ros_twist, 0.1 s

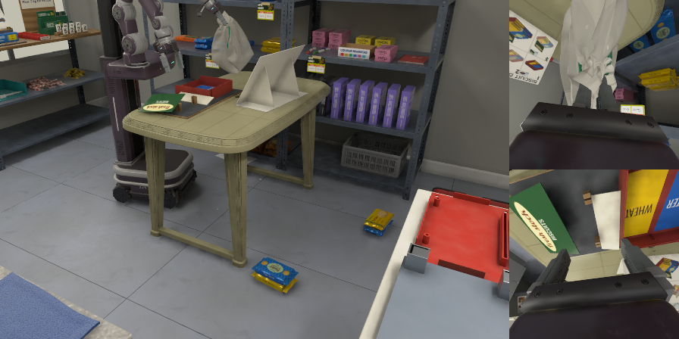R 302 -260 901, 30 -9 -95, 30 95 0, 94. L 419 282 1063, 62 16 -77, -25 97 0, 15. Base. Camera 1126 -2223 1370, -18 88 -45, 98 21 1

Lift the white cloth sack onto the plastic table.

right_twist: {linear: {x: -0.006, y: 0.003, z: 0.003}, angular: {x: 0.00, y: 0.00, z: 0.00}}
right_gripper: {position: 0.094}
left_twist: {linear: {x: -0.007, y: 0.004, z: 0.002}, angular: {x: 0.00, y: 0.00, z: 0.00}}
left_gripper: {position: 0.009}
cmd_vel: {linear: {x: -0.003, y: 0.001}, angular: {z: 0.00}}
